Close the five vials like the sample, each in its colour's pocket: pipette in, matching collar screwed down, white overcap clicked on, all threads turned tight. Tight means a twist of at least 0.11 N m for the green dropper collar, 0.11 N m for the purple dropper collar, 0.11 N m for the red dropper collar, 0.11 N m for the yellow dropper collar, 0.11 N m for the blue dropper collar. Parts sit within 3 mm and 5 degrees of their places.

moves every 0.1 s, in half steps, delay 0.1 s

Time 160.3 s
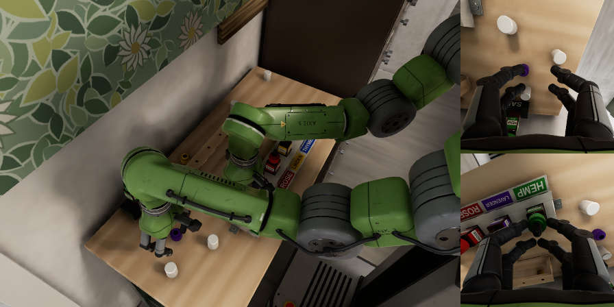C551 R510669354500600500425500434029t517478647i518523647m482508643r482491643e585613374 L467672328501600499457499410042t518529647i518471647m482471647r482529647e542612307

R506442506t501492499i500506499m500518503r500484503 L491538547501492502500
R517414525t501496499m500514502r500487502 L496520527
R528398546m500508501 L499506510501498502500
R544410574t501501500m500504501r500496501
R554434596
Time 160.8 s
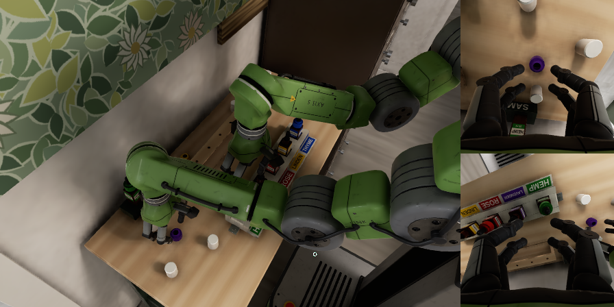C551 R514650361499600500425499434043t518470646i518529646m482527646r482473646e586610375 L465679337501600499462500408042t518529647i518471647m482471647r482529647e538613312

R562460610501500497500t500501500 L503498501501500502500
R563480616m500501500r500499500
R564498618
R566508617
R566514617
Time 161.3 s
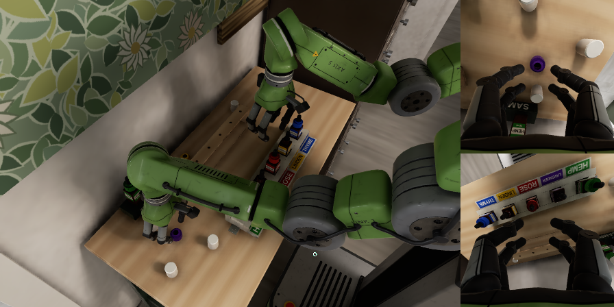C551 R529643391499600499425499434043t518471646i518529646m482529646r482471647e600608384 L465679337500600500462500408042t518529647i518471647m482471647r482529647e538613311

R566518617
R566522617
R566522617
R566522617
R566522617
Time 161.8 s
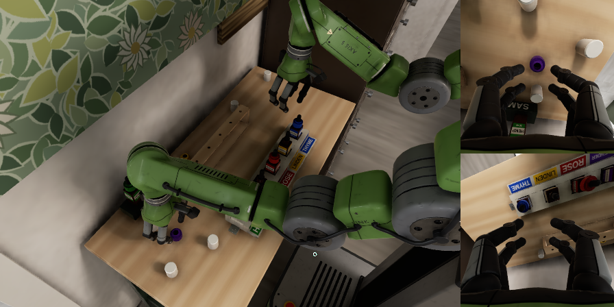C551 R546648421499600499425499434043t518471646i518529646m482529646r482471647e611609388 L465679337500600500462500408042t518529647i518471647m482471647r482529647e538613311

R566522617
R566522617
R565522615
R560520609
R550516587
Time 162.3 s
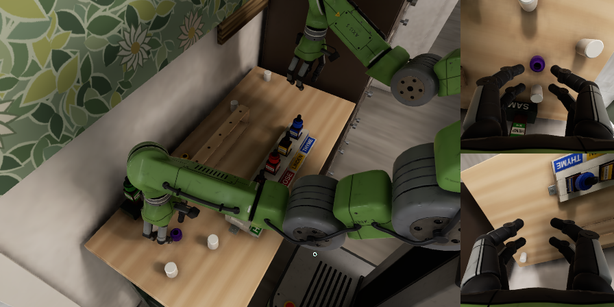C551 R563653452500600499425499434043t518471646i518529646m482529646r482471647e612610395 L465679337500600500462500408042t518529647i518471647m482471647r482529647e538613311

R535512560
R520506530
R508500509
hold
hold
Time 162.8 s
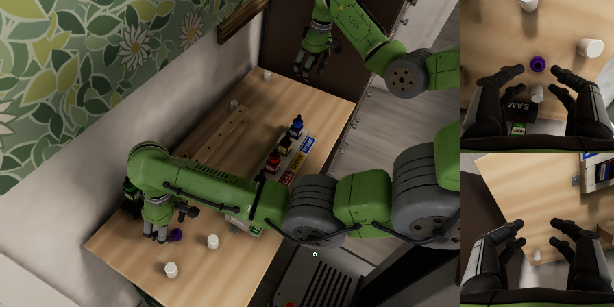C551 R569656463500600500425500434043t518471646i518530646m482529646r482471647e611610401 L465679337500600500462500408042t518529647i518471647m482471647r482529647e538613311

hold
hold
hold
R501500497
R501500497
hold
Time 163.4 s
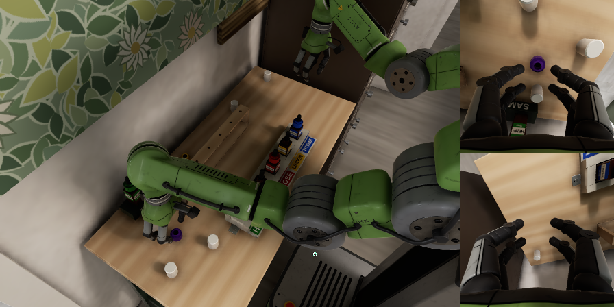C551 R569656463500600500425500434043t518471646i518530646m482529646r482471647e611611401 L465679337500600500462500408042t518529647i518471647m482471647r482529647e538613311

hold
L500514500
L498528501
L500534500
L500530500
L502518499
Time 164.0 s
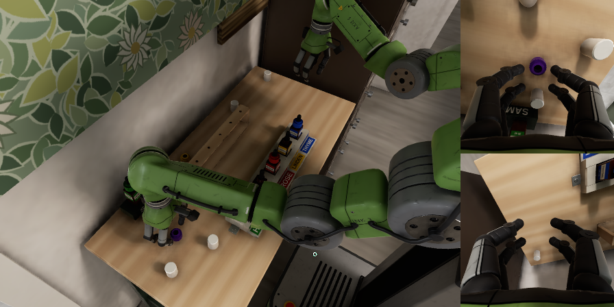C551 R569656463500600500425500434043t518471646i518530646m482529646r482471647e611611401 L465684338500600500462500408042t518529647i518471647m482471647r482529647e537613312

L502504499
hold
hold
hold
hold
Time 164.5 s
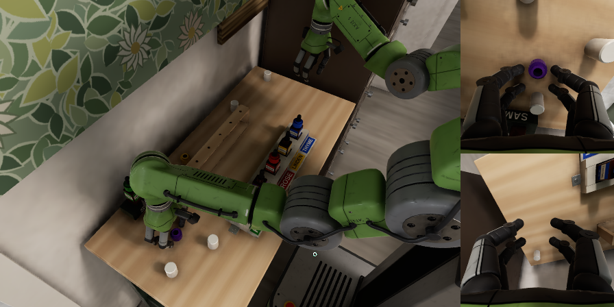C551 R569656463500600500425500434043t518471646i518530646m482529646r482471647e611611401 L465686337500600500462500408042t518529647i518471647m482471647r482529647e537614312

hold
L499500498
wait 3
Lt500494500i500506500m500506500r500494500
Lt500489500i500511500m500511500r500489500
L502498499t500495499i500507499m500507499r500493499
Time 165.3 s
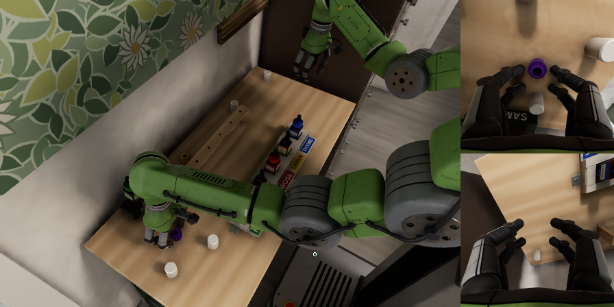C551 R569656463500600500425500434043t518471646i518530646m482529646r482471647e611611401 L464687337500600500462500408037t518526647i518473647m482473647r482527647e536613312

Lt500499500i500502500m500502500r500498500
Lt500499500i500501500m500503500r500497500
Lt500492498i500510497m500509497r500491497
Lt500486496i500519494m500518494r500482494
Lt500483493i500524490m500522490r500478490
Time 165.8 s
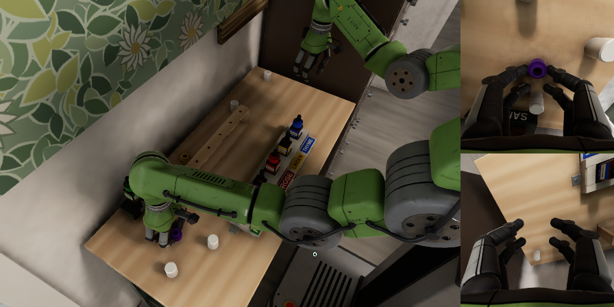C551 R569656463500600500425500434043t518471646i518530646m482529646r482471647e611611401 L464687337500600500462500408024t518520646i518480646m482484645r482516645e537613312

L504486499500498500500t500485494i500522491m500515493r500485493
L508462502500494500500t500485495i500520493m500507498r500493498
L527438511500478500500t500488496i500518494m500503500r500497500
L556424523500454500500t500489497i500516495m500501501r500499501
L581424535500432500500t500491497i500513495m500499500r500501500
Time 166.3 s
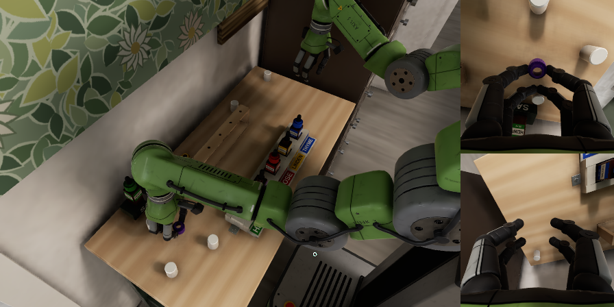C551 R568656463500600500425500434043t518471646i518530646m482529646r482471647e611611401 L468677339500600500473500404023t518519646i518480646m482494642r482506642e539613311

L598432543500418500500t500493498i500510497m500497501r500503501
L605440545501410497500t500495499i500508498m500495502r500505502
L606446547501408497500t500496498i500506498m500494502r500506502
L607450549501408497500t500496499i500505499m500494502r500506502
L609452548501406497500t500497499i500504499m500495502
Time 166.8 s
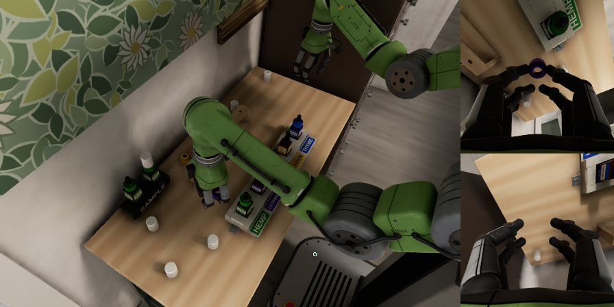C551 R569656463500600500425500434043t518471646i518530646m482529646r482471647e611611401 L494660351499600500548500412024t518520647i518480647m482488644r482512644e555615309

L608460546501406497500t500495499i500506499m500499501r500501501e535496488
L607470544501408497500t500493498i500509497m500503499r500497499e528496488
L590488538501424497500e522502490
L563512526501446497500t500495498i500508497m500502499r500498499
L535522513501470497500i500507498m500498500r500501500
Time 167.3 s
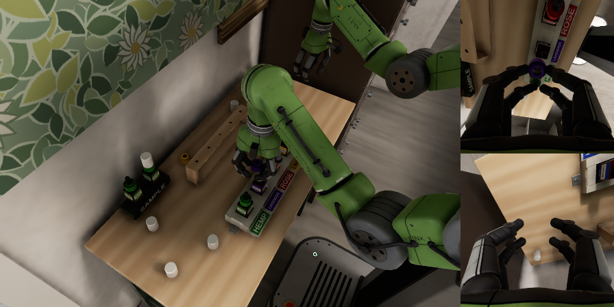C551 R569656463500600500425500434043t518471646i518530646m482529646r482471647e611610401 L520653362500600500595500470024t518520647i518480647m482488644r482512644e565615305

L513514506502488499500t500496499i500506499m500497501r500503501
hold
Lt500494498i500509497m500501500r500499500
hold
Lt500495498i500508497r500499499
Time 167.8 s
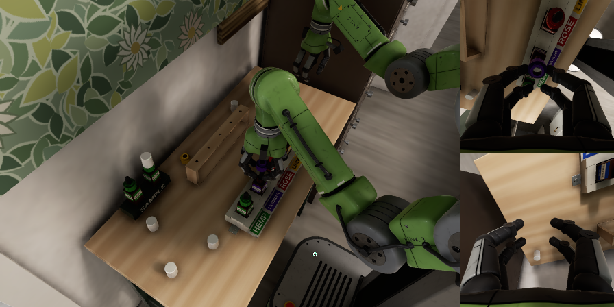C551 R569656463500600500425500434043t518471646i518530646m482529646r482471647e611611401 L522656364500600500598500479024t518520647i518480647m482486645r482513645e566618305

Li500507498m500500499
L502506496502500499500m500499500r500501500
L503518493506500498500i500508498m500501500r500500501
L501528494507500500500t500492497i500511496m500503499r500497499
L502536496506500501500i500512496m500505498r500495498
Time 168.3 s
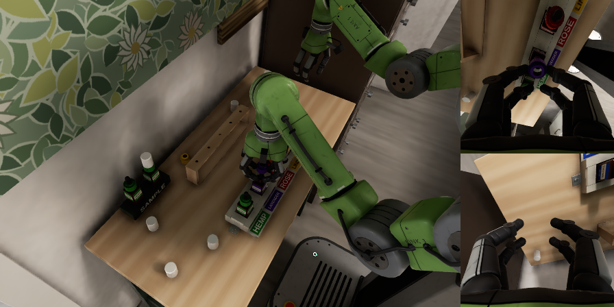C551 R569656463500600500425500434043t518471646i518530646m482529646r482471647e611611401 L523658363501600503598500479024t518520647i518480647m482487645r482513645e567619303

L502540496t500492498m500503499r500497499
L501540497t500493498i500510497m500501500
L502530499500502500500m500499501r500501501
L502514499500504500500t500494498i500509497m500498501r500502501
L497502499500520500500t500495499i500508498m500497501r500503501
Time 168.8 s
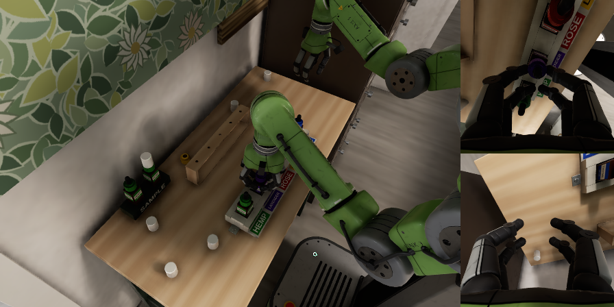C551 R569656463500600500425500434043t518471646i518530646m482529646r482471647e611611401 L523667363501600504598500478023t518519647i518480647m482490644r482510644e568622301

L494502499500546500500t500496499i500506498m500496501r500504501
L491502504500572500500
L487502506500594500500t500496499m500497501
L488502511500608500500i500507498m500499500
L490502514500614500500t500494498i500509497m500503499r500498499
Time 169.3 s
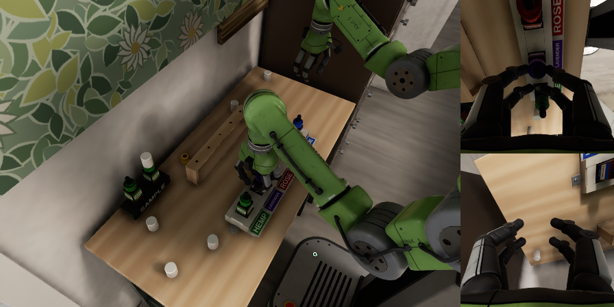C551 R569656463500600500425500434043t518471646i518530646m482529646r482471647e611611401 L520668365503600503569500428024t518520647i518480646m482486645r482514645e566621303

L493502514500614500500t500493498i500510497m500504499r500496499
L498502516500614500500i500511497m500504499
L503500515500614500500t500493498r500497499
L506500516500614500500i500510498r500499500
L510502515500614500500t500494498i500509498m500499500r500501500
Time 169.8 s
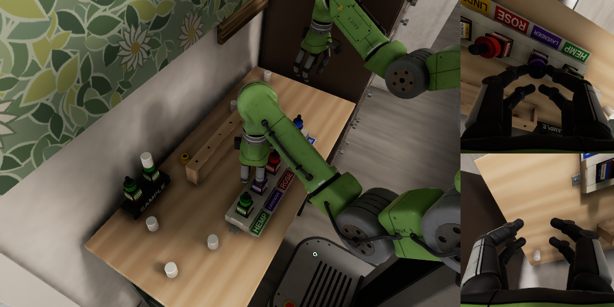C551 R569656463500600500425500434043t518471646i518530646m482529646r482471647e611611401 L519668369505600499473500404024t519519647i518480646m482490644r482510644e562618309

L513502513501614502500t500495499i500508498m500498501r500502501
L516500509501612502500t500496499i500507498m500497501r500503501
L516502506500612500500i500506498m500497501r500503501
L518502502500612500500t500496499i500505499m500497501r500503501
L519502499500614500500t500497499m500497501r500503501
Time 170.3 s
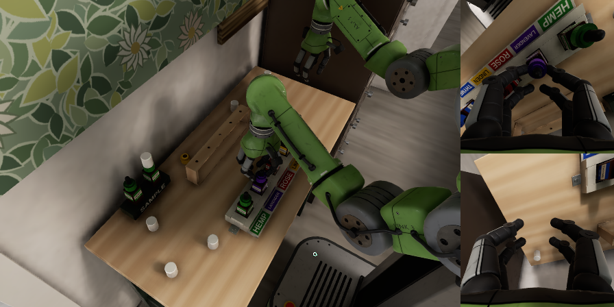C551 R569656463500600500425500434043t518471646i518530646m482529646r482471647e611611401 L522668373501600496403500475024t519519647i518479647m482487645r482513645e562615311

L521502496500614500500t500496499i500506499m500499500r500501500
L521502491500612500500i500507499
L517502486500614500500i500509497m500502499r500498499
L513502484502614499500t500495498m500502499
Re500502500 L512502482502614499500e516484473
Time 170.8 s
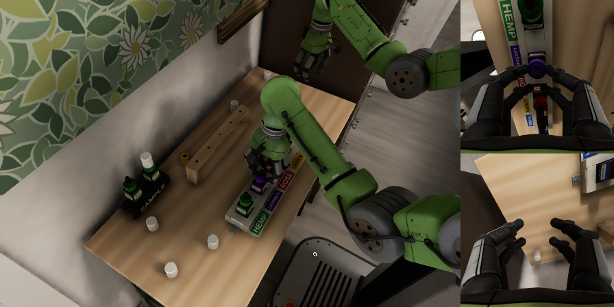C551 R569656463500600500425500434043t518471646i518530646m482529646r482471647e611611401 L527668371497600496429500571024t519519647i518480647m482486645r482513645e565613307

L508502480500612500500t500494498i500509498m500502500r500498500
L504502478500612500500t500493498i500511497m500504499r500496499
L502502477500614500500t500491497i500513496m500505498r500495498
L497500478500612500500
L494500480500612500500t500493498i500511497m500501500r500499500
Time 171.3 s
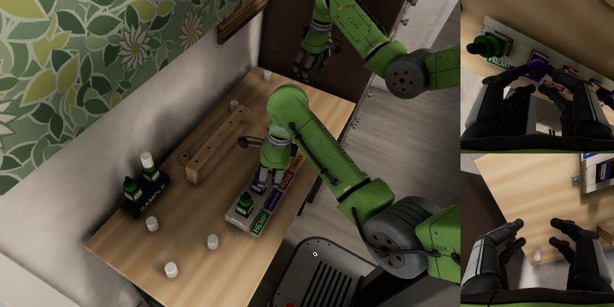C551 R569656463500600500425500434043t518471646i518530646m482529646r482471647e611611401 L528668367495600501525500597023t519519646i518480646m482491643r482509643e569610300

L491502482500612500500i500510497m500498501r500502501
L487502484500612500500t500494498
L489500488500588500500i500509498m500497501r500503501
L496500493500544500500t500495499i500508498
hold
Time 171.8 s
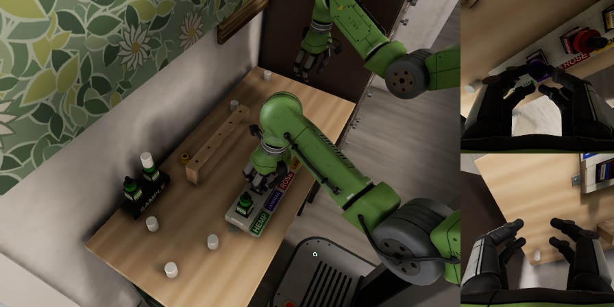C551 R569656463500600500425500434043t518471646i518530646m482529646r482471647e611611401 L526668364498600504591500541024t519519646i518480647m482489644r482510644e571607297

hold
L501500497t500496498i500506498
Lt500499500i500502500
Lt500501500i500499500
Lt500501500m500499500r500501500
Lt500502500i500498500m500497500r500502500
L502500499500496500500t500502500i500497500r500503500
L506500501499476498500t500506500i500494500m500491501r500509501
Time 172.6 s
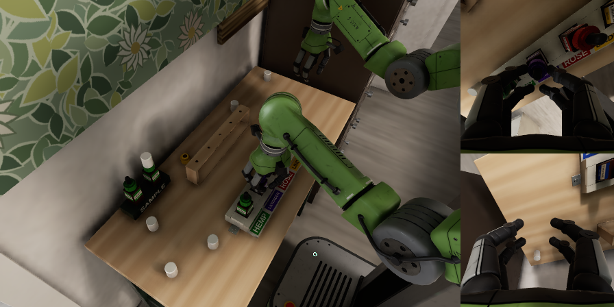C551 R569656463500600500425500434043t518471646i518530646m482529646r482471647e611611401 L526668363498600504592500539027t519521647i518478647m482488644r482512644e571607297

L508498504499450498500m500489502r500512502
L510498508499420498500i500497500m500489502r500511502
L511498512499396498500t500501500r500508501
L509500513498386497500m500496501
L506498516498384497500
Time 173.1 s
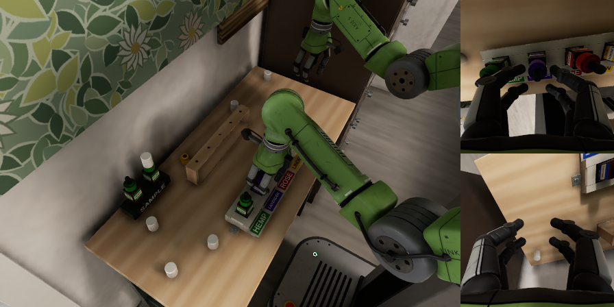C551 R569656463500600500425500434043t518471646i518530646m482529646r482471647e611611401 L527668365498600502557500582038t519527647i518473647m482476646r482524646e570609299

L501498516501384497500m500498500
L499498517501384497500m500499500
L496498515501384497500
L493498514500382500500
L491498511500384500500
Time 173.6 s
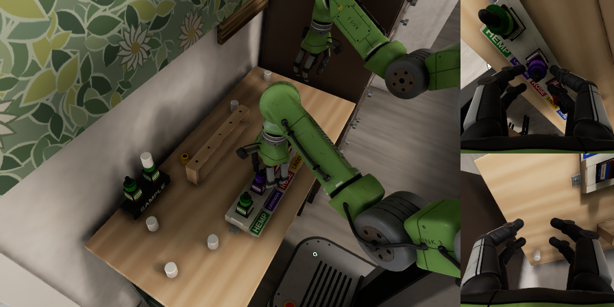C551 R569656463500600500425500434043t518471646i518530646m482529646r482471647e611611401 L527668370500600500455500590038t519527647i518473647m482473647r482527646e567612304

L487498509500384500500
L483500504500384500500
L484500501500384500500
L483500497500382500500
L484498494500384500500
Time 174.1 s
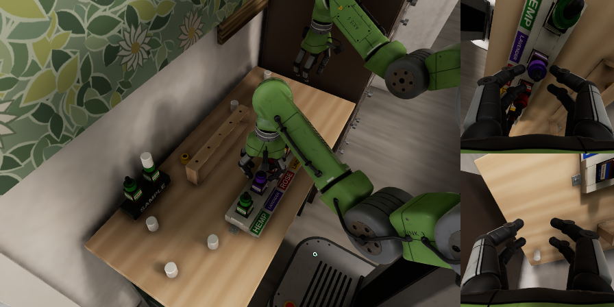C551 R569656463500600500425500434043t518471646i518530646m482529646r482471647e611611401 L524668372500600500400500503038t519527647i518473647m482473647r482527646e564615307

L484498491500384500500
L487500487498384501500
L490500485498384501500
L493500483500384500500
L497498481500384500500
